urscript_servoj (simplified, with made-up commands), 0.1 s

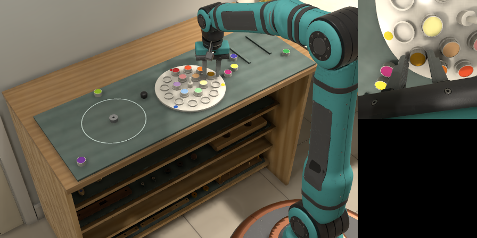R joints -8 3 114 0 62 26, 644 84 38, 0 0 -100, 31 95 0, 33. Camera -590 687 1123, 68 -26 -69, -38 -93 -2
servoj([-0.1425, 0.0596, 1.9976, 0.0018, 1.0822, 0.4595])
rq_move(178)

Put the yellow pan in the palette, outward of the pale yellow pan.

servoj([-0.1430, 0.0558, 1.9946, 0.0011, 1.0862, 0.4602])
